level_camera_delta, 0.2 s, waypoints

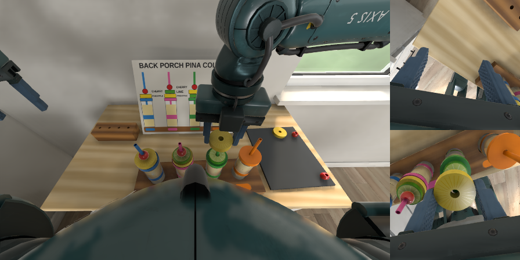R 59 238 175, 1 100 0, 99 -1 -10, 53. L -412 203 233, 0 100 -1, 91 0 42, 71. Base. Head 0 50. Camera 471, 0 77 64, 100 0 0

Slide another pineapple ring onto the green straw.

R501526499500500500493 L500500500 B500500500
